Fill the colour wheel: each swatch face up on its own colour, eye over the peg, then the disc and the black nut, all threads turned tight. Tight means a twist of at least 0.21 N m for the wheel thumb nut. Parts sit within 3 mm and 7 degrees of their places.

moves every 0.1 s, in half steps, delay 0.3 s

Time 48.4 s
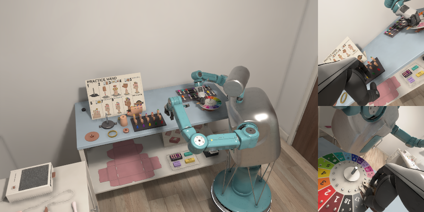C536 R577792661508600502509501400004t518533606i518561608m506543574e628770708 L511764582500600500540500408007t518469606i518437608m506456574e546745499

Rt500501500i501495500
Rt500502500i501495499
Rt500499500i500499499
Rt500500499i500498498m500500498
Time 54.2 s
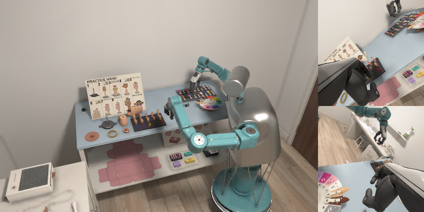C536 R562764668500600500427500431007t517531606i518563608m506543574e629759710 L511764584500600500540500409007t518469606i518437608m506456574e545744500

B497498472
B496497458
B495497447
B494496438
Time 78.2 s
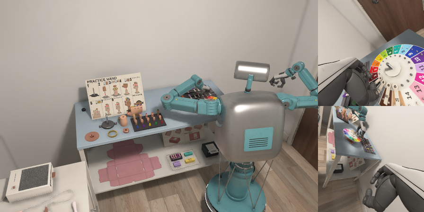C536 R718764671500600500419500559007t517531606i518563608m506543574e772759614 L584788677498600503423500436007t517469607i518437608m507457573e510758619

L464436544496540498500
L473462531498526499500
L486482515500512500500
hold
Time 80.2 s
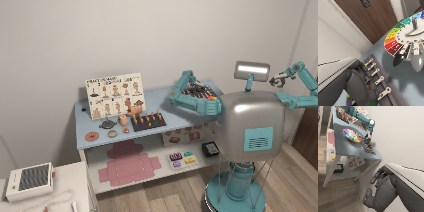C536 R718764671500600500419500559007t517531606i518563608m506543574e772759614 L577798704499600500406499467007t517469607i518437608m507456574e523763637

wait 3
L502500496500498500500
L504502493499494497500
L503510495
L501518498500498500500
L500520500
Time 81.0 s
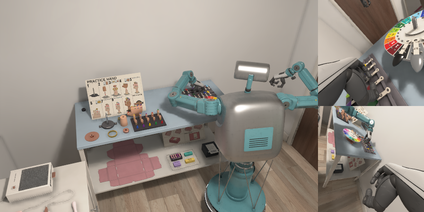C536 R718764671500600500419500559007t517531606i518563608m506543574e772759614 L577798704499600500406499466007t517469607i518437608m507456574e523764637

L500516500
L500510500
hold
hold
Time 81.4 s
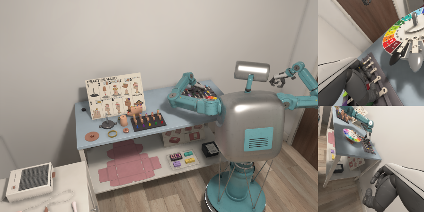C536 R718764671500600500419500559007t517531606i518563608m506543574e772759614 L577801704500600500407500464007t517469607i518437608m507456574e522765636

hold
Lt500495500i500506500
hold
Li501506500
Li501506499
Li501506499
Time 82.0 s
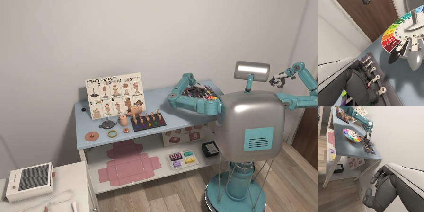C536 R718764671500600500419500559007t517531606i518563608m506543574e772759614 L577802704500600500407500464006t517468607i518438608m507456574e522766636

Lt500499499i500505499
Lt500501499i500501499
Lt500499498m500500498
L500492500t501498499i501502499m500500497
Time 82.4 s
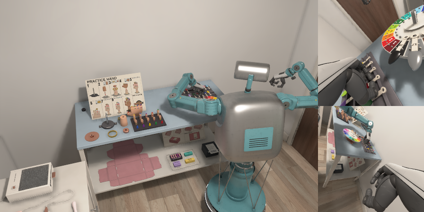C536 R718764671500600500419500559007t517531606i518563608m506543574e772759614 L577802704500600500407500464000t517464607i519445608m507456574e522766636

L500478500t501497499m500500497
L502452496i500503499m500500497
L509422491m500500497
L521402481t500498499
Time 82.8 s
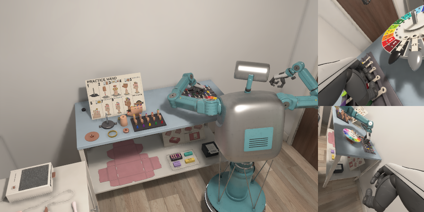C536 R718764671500600500419500559007t517531606i518563608m506543574e772759614 L577802704500600500407500464000t517465606i519446608m507456573e522766636

L537398467500502500500e499454511
L548402455e500454509
L554410447498502499500e504458509
L552424450
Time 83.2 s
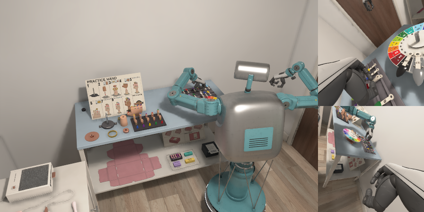C536 R718764671500600500419500559007t517531606i518563608m506543574e772759614 L580787702500600500407500464000t518465607i519446608m507456569e522760637

L540448462
L523472478
L509488491
L504496497
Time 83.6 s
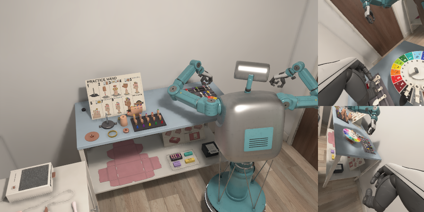C536 R718764671500600500419500559007t517531606i518563608m506543574e772759614 L590768691500600500406500466000t518465607i519447608m507456569e523751639

hold
hold
L495514488
L491532473502500501500
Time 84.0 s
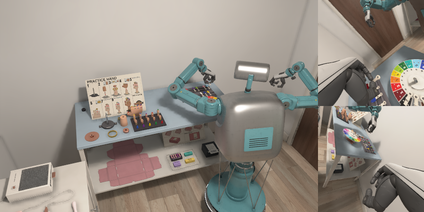C536 R718764671500600500419500559007t517531606i518563608m506543574e772759614 L593764688500600499406500466000t518465607i519447608m507456569e524749640

L485560459506500501500
L483582451506500501500
L487590464504500502500
L495580484502500501500
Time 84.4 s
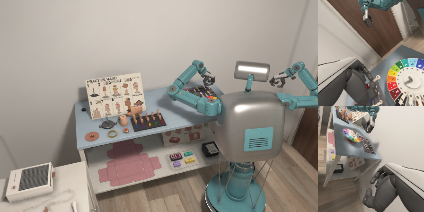C536 R718764671500600500419500559007t517531606i518563608m506543574e772759614 L592768684500600501406500466000t518465607i519447608m507456569e521751638

L499558497
L500534500
L500514500
L500504500
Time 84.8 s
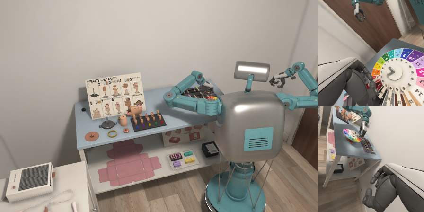C536 R718764672500600500419500559007t517531606i518563608m506543574e772759614 L590786678499600504406500465000t518465607i519447608m507456569e515759628

L500500500502500501500
hold
hold
hold
